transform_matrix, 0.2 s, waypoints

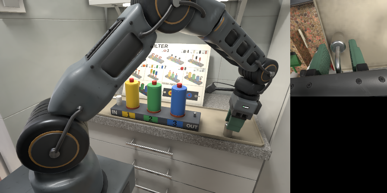R 408 -361 55, 0 15 -99, 100 1 0, 39. Camera -133 -261 364, 85 33 -40, 36 -93 -2
matrix: -0.009 1.000 0.001 0.408 0.988 0.009 0.152 -0.361 0.152 0.002 -0.988 0.055; gripper: 0.039

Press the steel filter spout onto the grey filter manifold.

matrix: -0.009 1.000 0.002 0.408 0.988 0.009 0.151 -0.361 0.151 0.003 -0.989 0.048
